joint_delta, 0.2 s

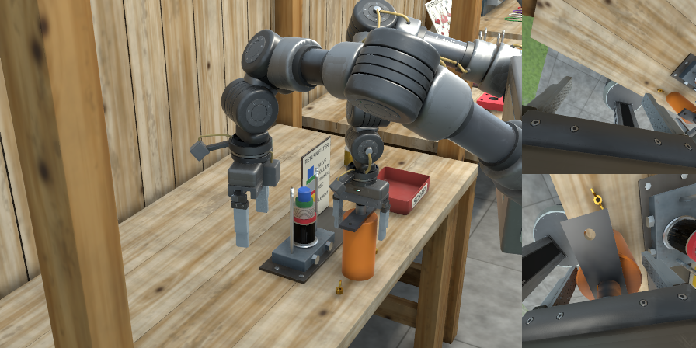R joints 110 3 -119 117 -56 6 -52, 413 -53 119, 0 0 -100, 95 -30 0, 98. L joints 134 32 -131 91 -75 36 141, 549 333 330, 0 0 -100, 0 -100 0, 110. Torso joints 749. Base. Camera 256 1306 905, 25 -87 -43, -96 -26 -2

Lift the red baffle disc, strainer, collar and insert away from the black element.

R509504505505498508503500 L501500500501500500501500 B500500500
